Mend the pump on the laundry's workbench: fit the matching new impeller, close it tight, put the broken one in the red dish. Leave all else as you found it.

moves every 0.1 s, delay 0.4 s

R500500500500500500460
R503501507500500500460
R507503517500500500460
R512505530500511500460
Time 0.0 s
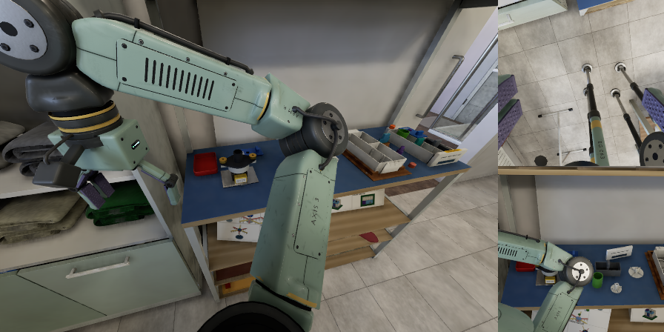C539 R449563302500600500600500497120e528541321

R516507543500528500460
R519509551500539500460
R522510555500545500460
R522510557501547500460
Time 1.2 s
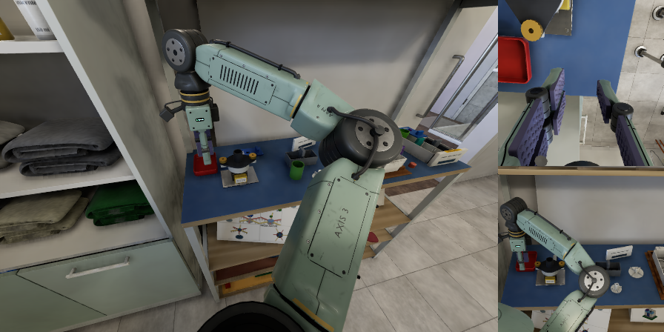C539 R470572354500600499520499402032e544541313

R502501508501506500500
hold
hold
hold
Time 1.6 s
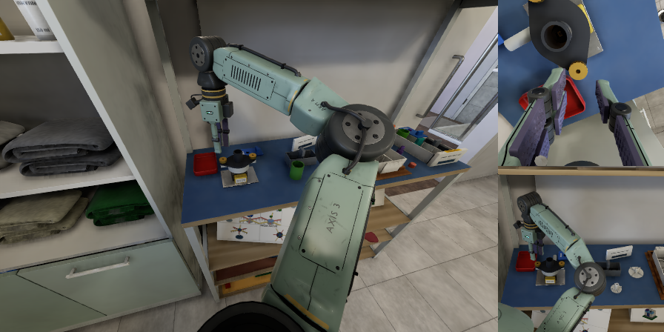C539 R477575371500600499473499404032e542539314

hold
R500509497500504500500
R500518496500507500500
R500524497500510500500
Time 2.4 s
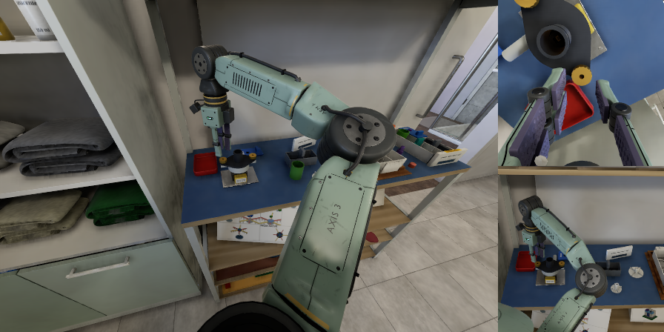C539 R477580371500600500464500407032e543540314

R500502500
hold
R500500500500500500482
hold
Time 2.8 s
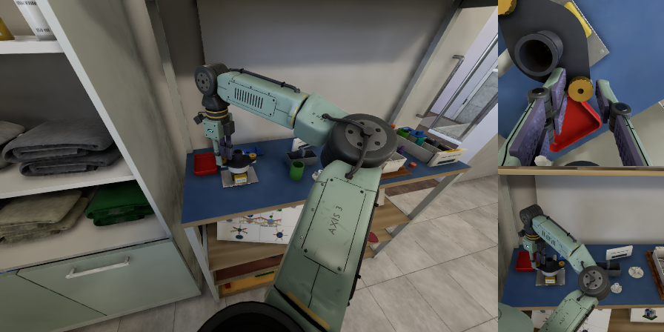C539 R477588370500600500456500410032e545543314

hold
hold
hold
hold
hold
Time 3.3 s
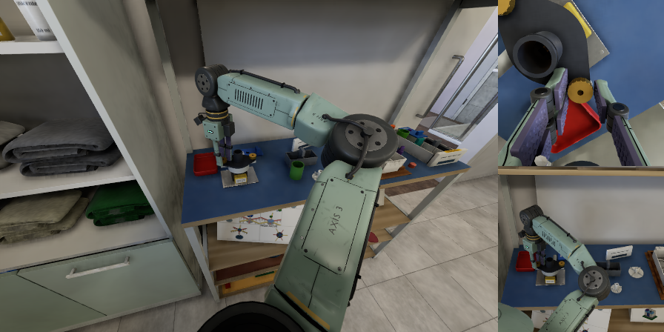C539 R477589370500600500456500410025e545543314

hold
hold
hold
R500500500500493500500
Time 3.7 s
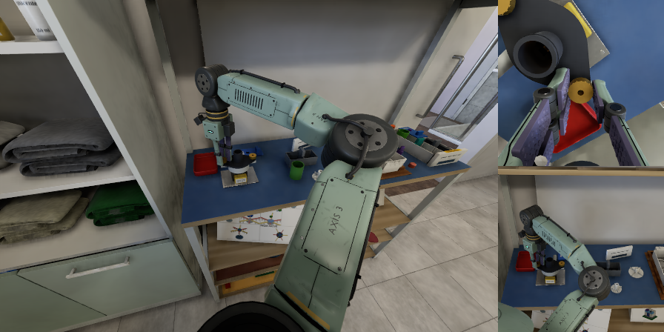C539 R477589370500600500456500410024e545543314

R500500500500487500500
R500500500500480500500
R500500500500473500500
R500499500500461500500e500508504
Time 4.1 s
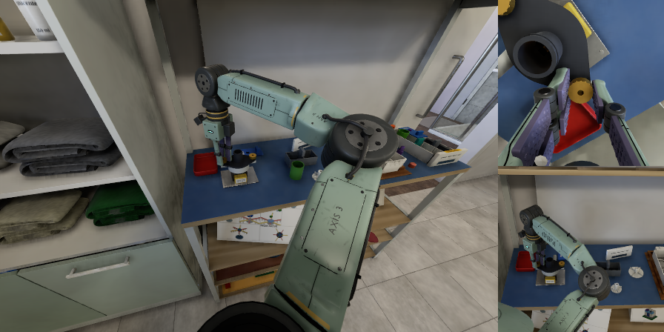C539 R477589370500600500457500410023e545543314

R499499500500451500500
R499499500500445500500
R499499500500444500500e499514507
R499499500500445500500
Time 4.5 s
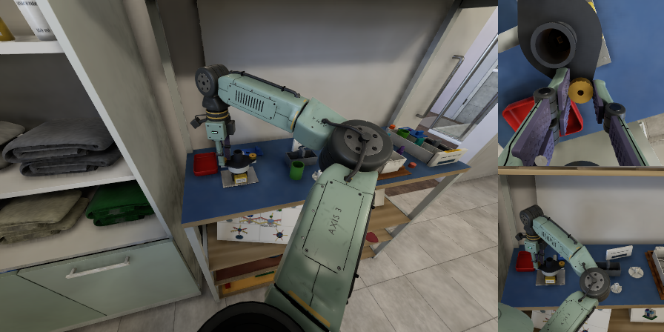C539 R477589370500600500492500400023e546547315

R499499500500444500500e499503502
R499499500500444500500e500497499
R499499500500445500500e499501501
R499499500500444500500e499497499
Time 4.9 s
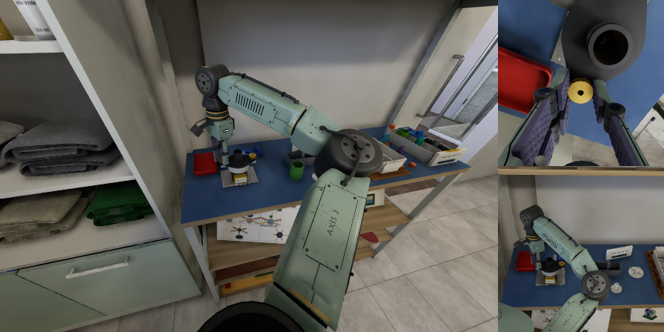C539 R477589370500600500567500426023e546552317

R499499499500445500500e499498500
R499499499500444500500e499503502
R499499499500444500500e499498500
R499499499500445500500e499499500
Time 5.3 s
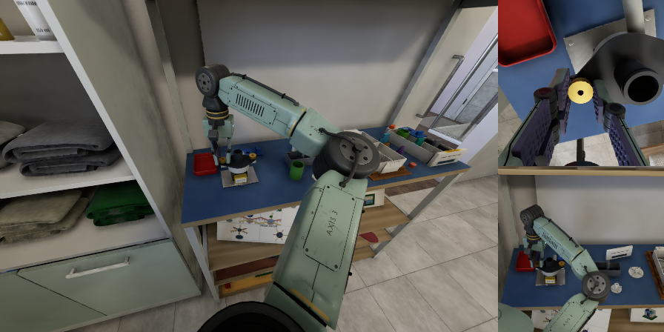C539 R477589370500600500600500501023e546554318

R500499499500445500500e500497499
R500499499500445500500e500497499
R500499499500444500500e499503502
R500499499500445500500e500500500
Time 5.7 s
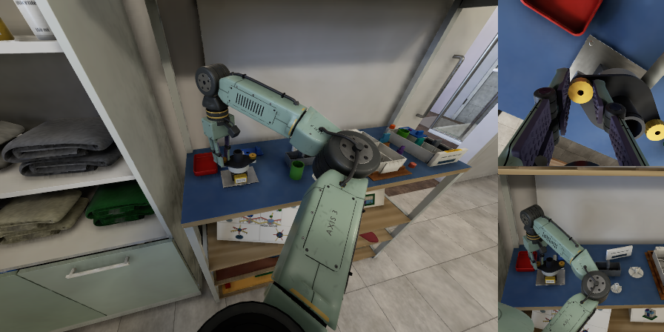C539 R477589370500600500565500576023e546553318

R500499499500444500500e500498499
R500499499500445500500e500502501
R500499499500445500500e500497499
R500499499500444500500e500499500
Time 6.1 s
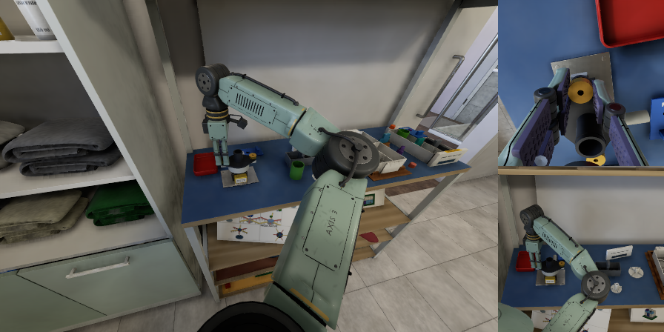C539 R477588370500600500487500599023e546554318

R500499500500445500500e500503501
R500499500500444500500e500498499
R500499500500444500500e500501500
R500499500500444500500
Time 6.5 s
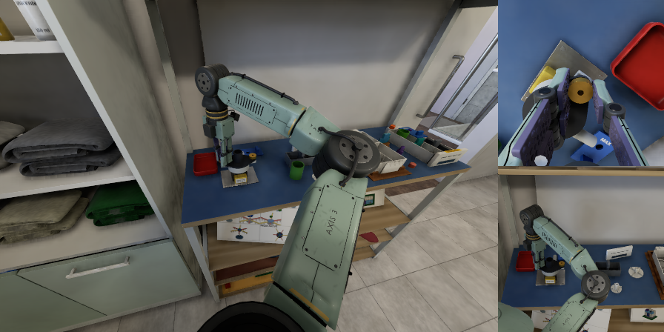C539 R477589370500600500417500556023e546553318

R500499500500447500500e500511504
R500499500500459500500e500502501
R500499500500473500500e501492496
R500499500500486500500
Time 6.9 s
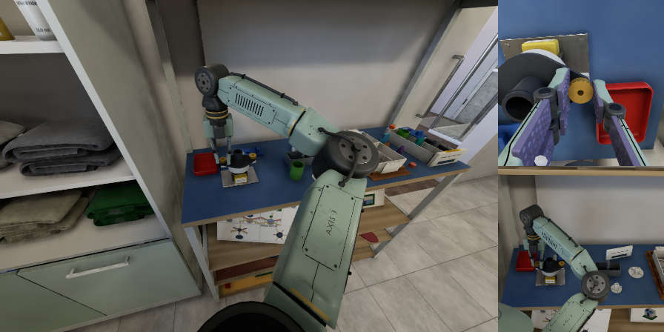C539 R477588370500600500403500475023e546554318

hold
hold
hold
hold
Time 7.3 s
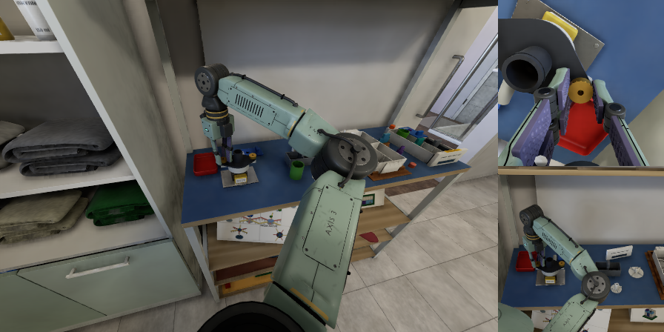C539 R477588370500600500430500428023e546555319

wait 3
R500499500500500500510
R500499500500500500507
hold
R500499500
R500500500500513500500e500494498
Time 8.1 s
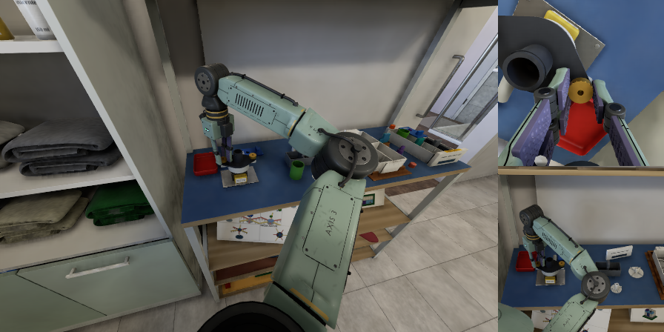C539 R477588370500600500431500428023e546554319

R500500500500537500500e501488495
R500500500500553500500e500485494
R500500500500558500500
R500500500500558500500e499485493
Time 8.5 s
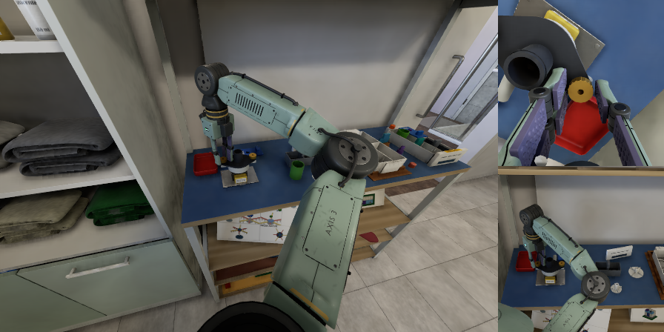C539 R477588370500600500429500429030e546554319

R500500500500558500500e499482491
R500499500500558500500e500490495
R500499500500558500500
R500500500500558500500e500501500
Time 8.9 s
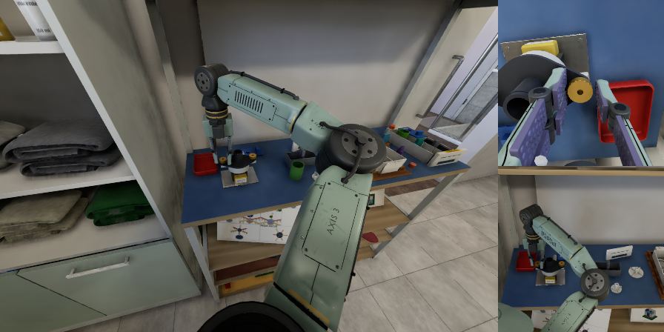C539 R477588370500600500400500500030e545549317

R500500500500558500500e501503501
R499500500500559500500e501503501
R500500500500557500500e500500500
R500500500500558500500
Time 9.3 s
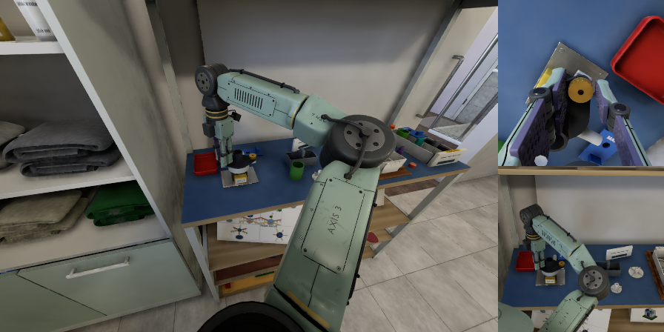C539 R477588370500600500429500570030e545544314

R500500500500558500500e500500500
R500500500500558500500
R500501500500558500500e500502501
R500500500500559500500
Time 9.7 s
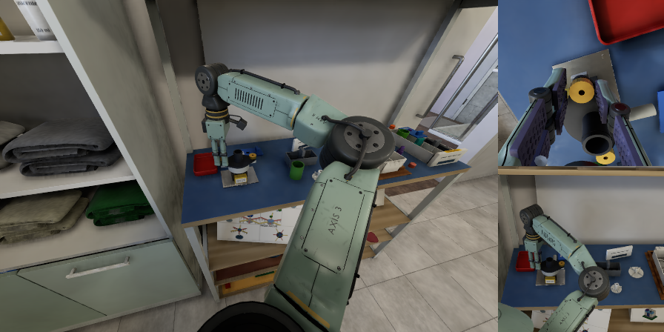C539 R477588370500600500520500598030e545545314

R500500500500559500500e500502501
R501499500500558500500
R500500500500559500500e500503502
R500500500500559500500
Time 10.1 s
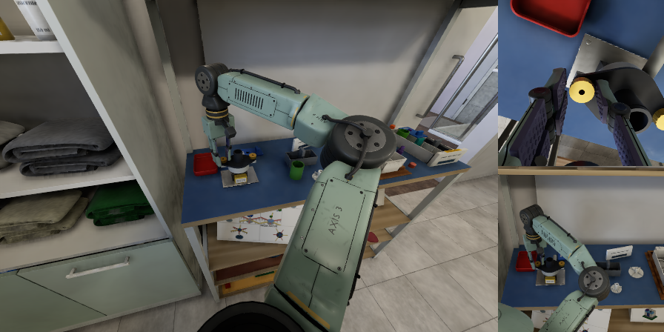C539 R477588370500600500583500556030e545544314

R500501500500558500500e500502501
R500500500500558500500
R500500500500558500500e500501501
R500499500500558500500
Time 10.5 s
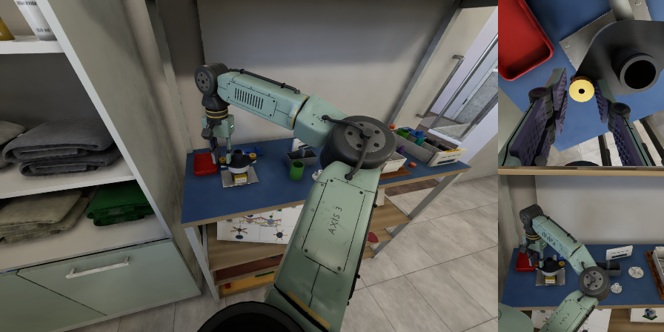C539 R477588370500600500595500470030e545544314

R500500500500558501500
R501500500500551500500
R500500500500535500500
R500500500500522500489e498491495
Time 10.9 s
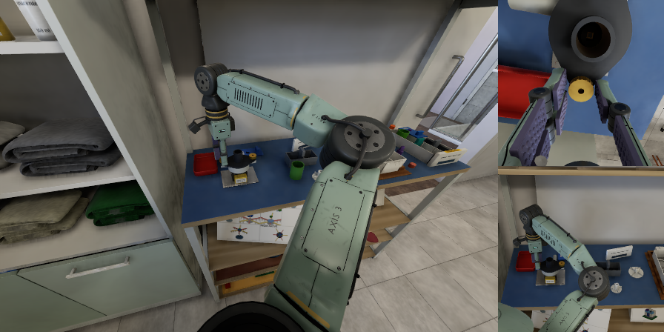C539 R477588370500600500537500407030e545544314

hold
hold
R500500500500500500500
R500500500
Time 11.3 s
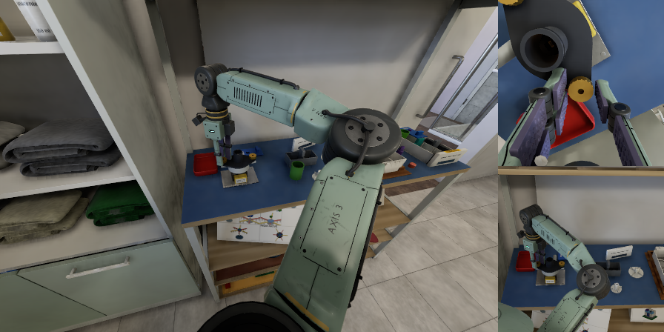C539 R477588370500600500462500407030e545541312

hold
R500500500500487500494
R500500500500463500500
R500500500500446500500e503516508
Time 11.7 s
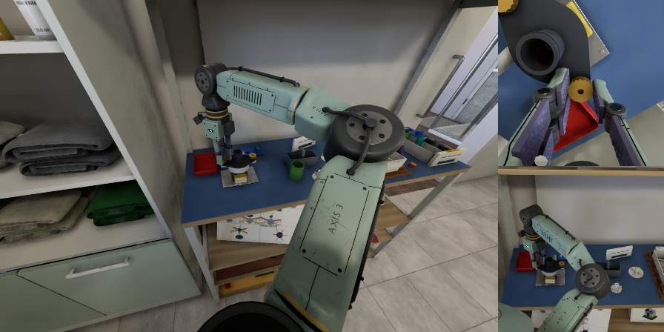C539 R477588370500600500458500409024e544539312

R500500500500442500500
R500500500500442500500e502517508
R500500500500442500500
R500500500500441500500e500515507
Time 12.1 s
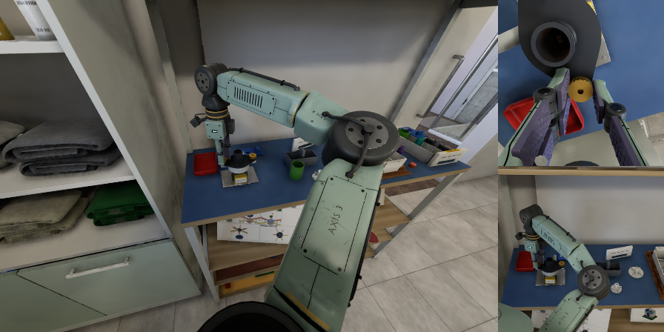C539 R477588370500600500495500400024e545542313

R500500500499442500500
R500500500499441500500e499513506
R499500500500441500500e500500500
R499500500500441500500e500498499
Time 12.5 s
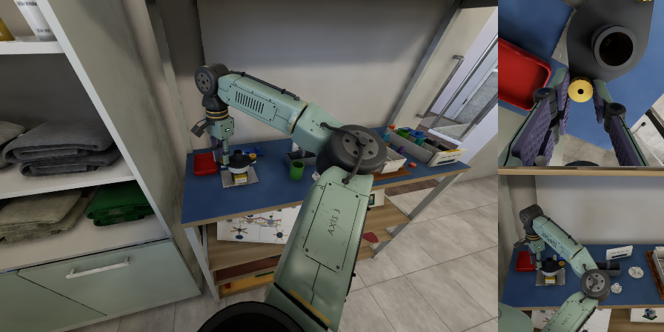C539 R477588370500600501574500433024e546550316

R499500500500442500500e499501501
R499500500500442500500e500498499
R499500500500441500500
R499500500500440500500e499499500
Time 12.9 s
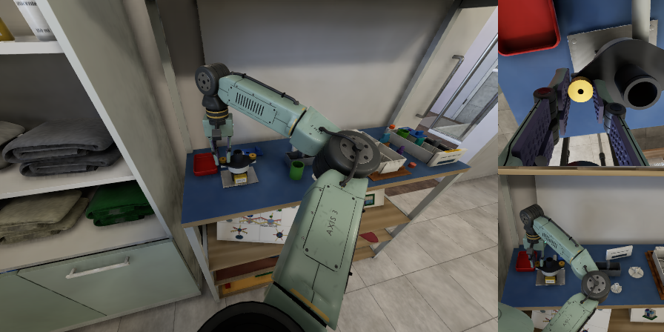C539 R477588370500600500599500516024e546553318

R499500500500440500500e500497499
R499500499500441500500e499501501
R499500499500441500500e500498499
R499500499500441500500e500500500
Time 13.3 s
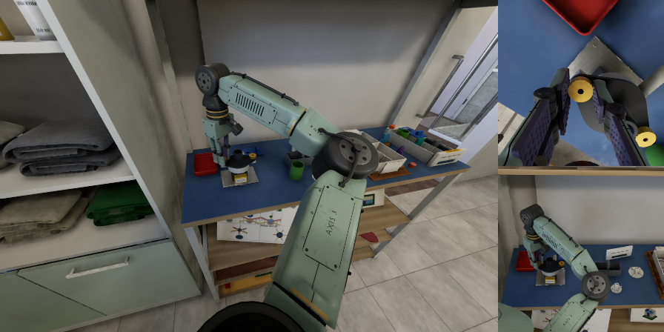C539 R477588371500600500560500580024e546554319

R499500499500440500500e500499500
R500500499500440500500e500499500
R500500499500441500500e500503501
R500500499500441500500e500498499
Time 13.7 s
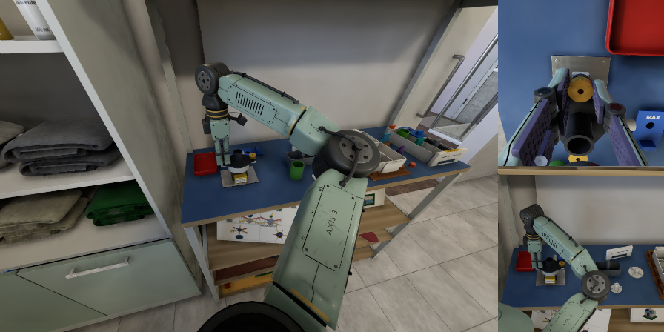C539 R477588371500600500465500594024e546553318

R500500499500442500500e500500500
R500500499500442500500e500507503
R500500499500441500500e500500500
R500500500500448500500e500497499
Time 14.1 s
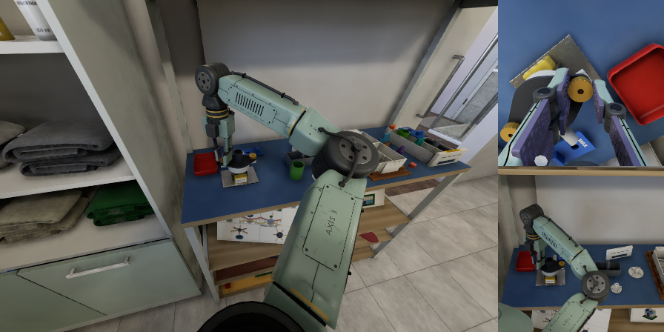C539 R477588371500600500405500530024e546554318

R500500500500463500500
R500500500500478500500
R500500500500492500500
R500500500500498500500
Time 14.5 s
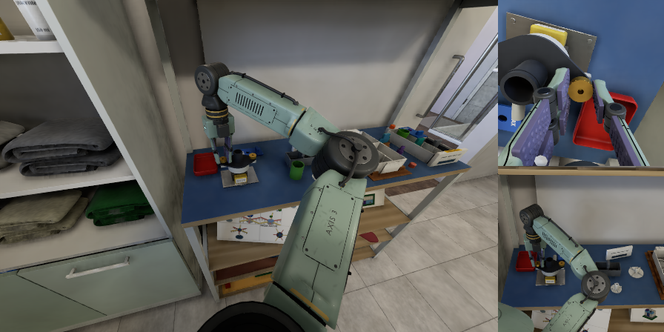C539 R477588370500600500415500447024e546554318

hold
hold
hold
hold
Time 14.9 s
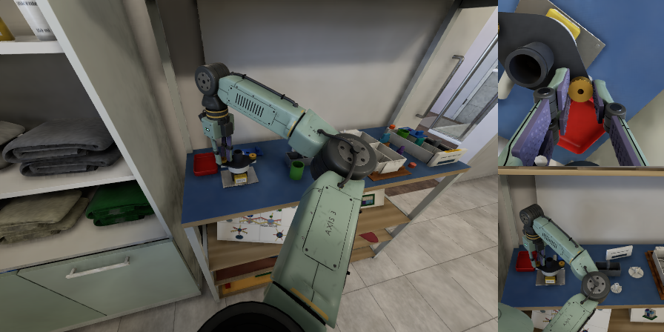C539 R477588370500600500433500425024e546555319

R500501500
hold
hold
R500501500500500500510
R500501500500500500506
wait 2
R500500500500513500500e500494498
R500500500500537500500
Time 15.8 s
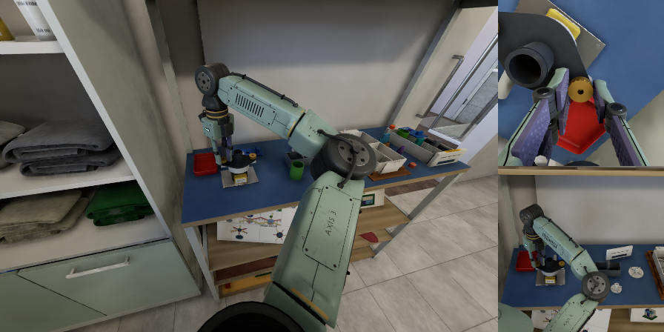C539 R477588370500600500434500425028e546555319

R500500500500554500500e500486494
R500500499500559500500
R500499500500558500500e500484493
R500499500500559500500e499482492
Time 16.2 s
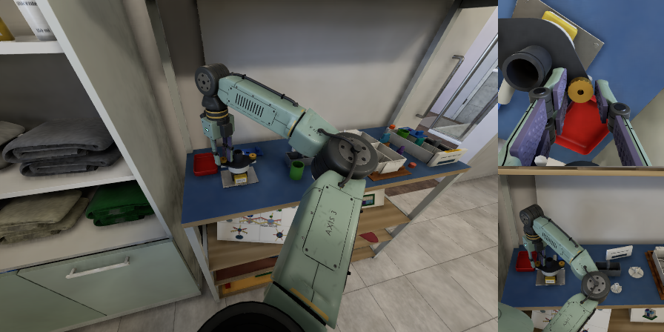C539 R477588370500600500423500436030e546555319

R500500500500559500500
R500501500500559500500e500495497
R500500500500558500500
R500500500500559500500e500499500
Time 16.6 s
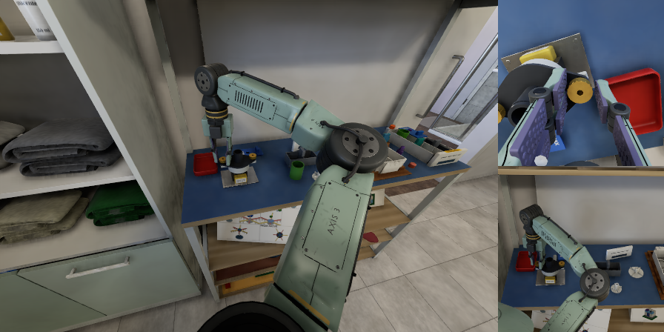C539 R477588370500600500400500508030e546548316

R500500500500558500500
R500500500500559500500e501502500
R500500500500559500500
R500500500500558500500e500502501
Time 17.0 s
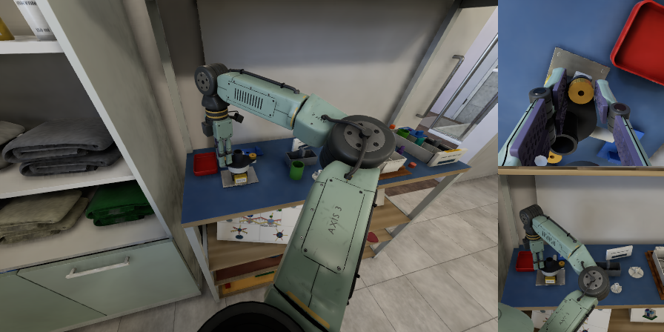C539 R477588370500600500454500589030e545544314

R500500500500558500500
R500500500500559500500e500502501
R500500500500559500500
R500500500500558500500e500502501
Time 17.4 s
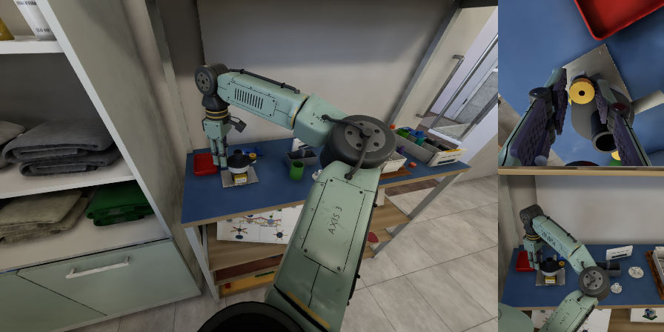C539 R477588370500600500540500592030e545544314

R500500500500559500500
R500500500500559500500e500498499
R500500500500558500500e500501501
R500500500500559500500e500501501
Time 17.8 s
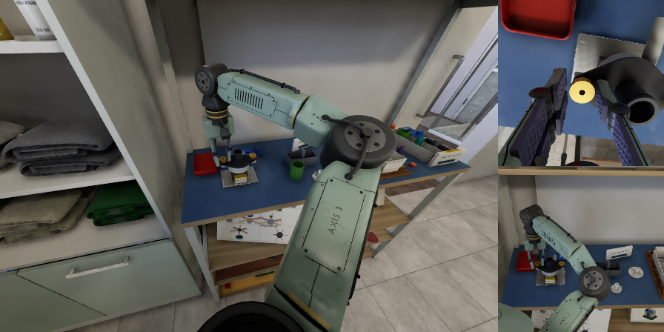C539 R477588370500600500596500527030e545544314

R500500500500558500500e500501500
R500500500500559500500e500500500
R500500500500558500500e500500500
R500500500500559500500
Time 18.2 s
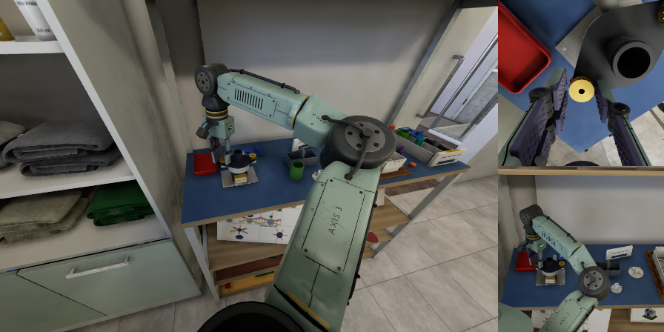C539 R477588370500600500587500450030e545544314

R500500500500551500500
R501499500500536500500
R501500500500521500489
R500500500500509500500
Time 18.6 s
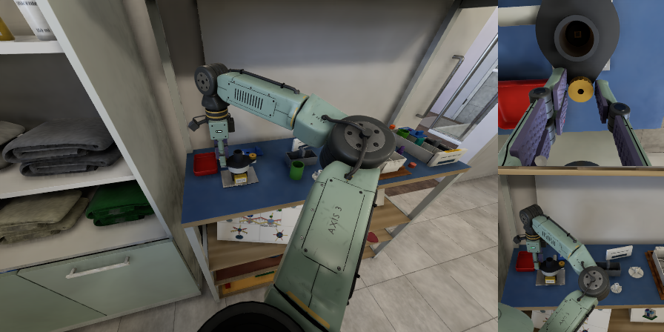C539 R477588370500600500505500400030e545544314

R500500500
hold
hold
hold
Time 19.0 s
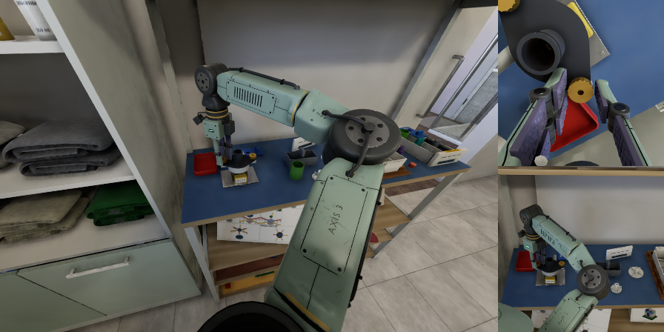C539 R477588370500600500459500409029e545541313

R500500500500486500494e501502501
R500500500500462500500
R500500500500446500500e503516507
R500500500500442500500
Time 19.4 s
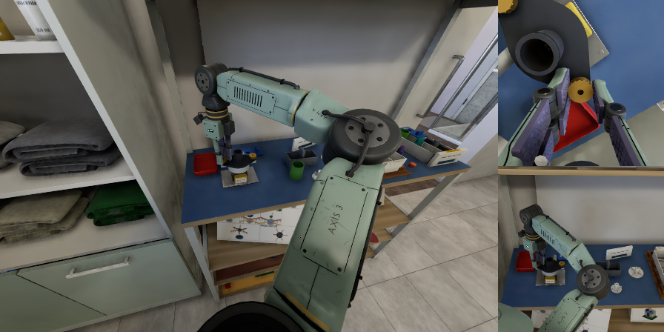C539 R477588370500600500458500409024e545541313

R500500500500442500500e501516507
R500499500500441500500
R500499500500442500500e500514507
R500499500500441500500
